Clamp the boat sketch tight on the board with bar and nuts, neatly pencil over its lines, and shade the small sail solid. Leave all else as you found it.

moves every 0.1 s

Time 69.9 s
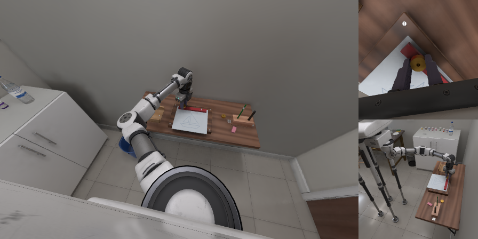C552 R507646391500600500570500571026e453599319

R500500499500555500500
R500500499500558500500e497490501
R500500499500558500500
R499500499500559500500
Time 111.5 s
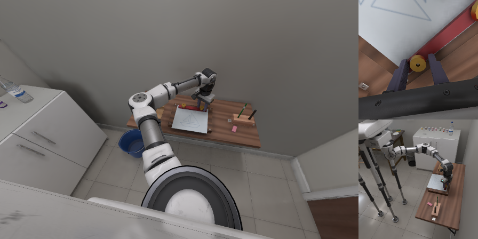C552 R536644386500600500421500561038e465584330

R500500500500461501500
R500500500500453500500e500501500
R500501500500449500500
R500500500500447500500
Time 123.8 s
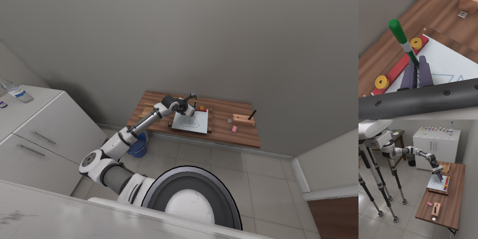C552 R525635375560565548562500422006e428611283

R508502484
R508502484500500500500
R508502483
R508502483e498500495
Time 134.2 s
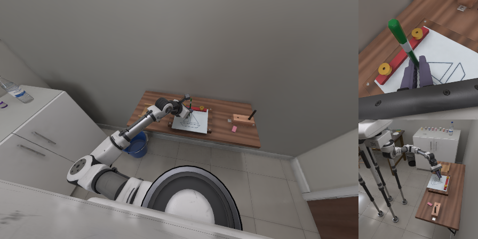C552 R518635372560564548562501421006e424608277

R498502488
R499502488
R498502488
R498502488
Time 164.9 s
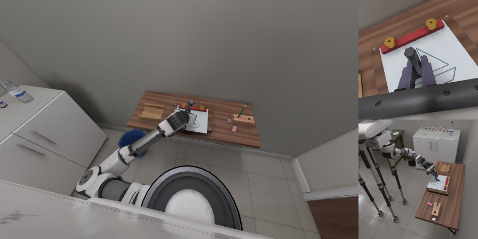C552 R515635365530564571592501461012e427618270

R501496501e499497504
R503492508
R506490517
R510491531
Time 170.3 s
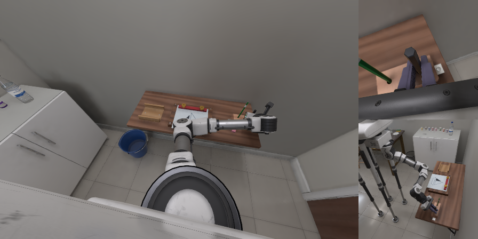C552 R609641369524564573595500468012e505619328

hold
hold
hold
hold
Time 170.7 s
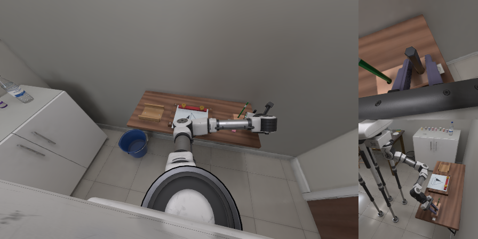C552 R609641369524564573595500468026e505619328

hold
R499500498
R498500494
R495500486500500500503
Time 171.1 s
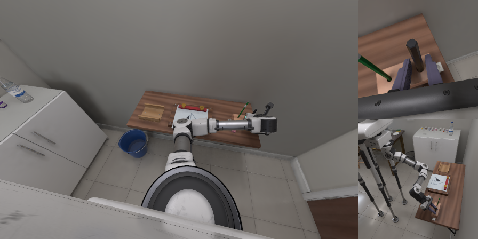C552 R608641367524564573595500468026e505619328

R492499478
R490496472500500500519e495504498
R489491469e497501499
R490487470500499500528e499500500
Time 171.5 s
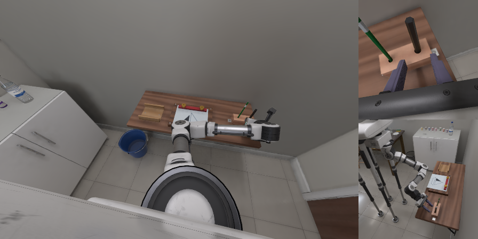C552 R604639355524564573595500468052e503621327

R490486473
R493487479500500500511
R495491486
R498495492
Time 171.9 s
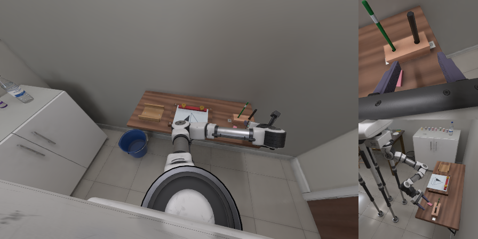C552 R601634348524564573595500468070e503621327

R499498497
hold
hold
hold
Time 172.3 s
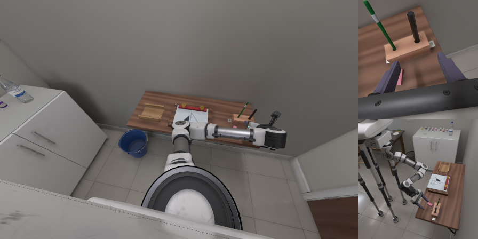C552 R601634347524564573595500468070e503621327

hold
hold
hold
hold
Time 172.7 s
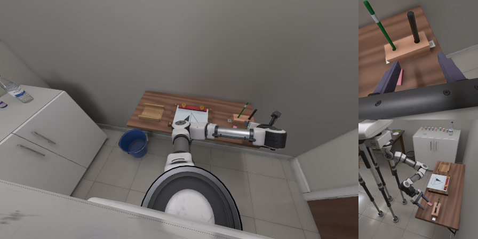C552 R601634347524564573595500468070e503621327

done
